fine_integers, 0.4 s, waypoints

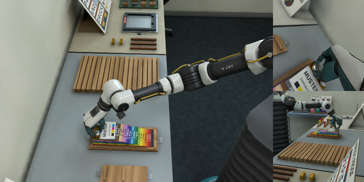R 489 -560 886, 0 0 -100, 98 -17 0, 10, tips 13 29 125, 17 63 126, 7 45 70, -10 41 62, -22 41 56. Base. Camera 747 57 1853, -41 -54 -74, -79 61 0
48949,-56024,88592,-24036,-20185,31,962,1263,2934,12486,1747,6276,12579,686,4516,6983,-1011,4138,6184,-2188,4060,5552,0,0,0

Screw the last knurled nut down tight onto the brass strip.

48916,-55995,88652,-24048,-20179,40,1583,1638,2479,12487,1457,6732,12577,685,4510,6987,-1015,4138,6203,-2134,4066,5511,-8,-11,-1
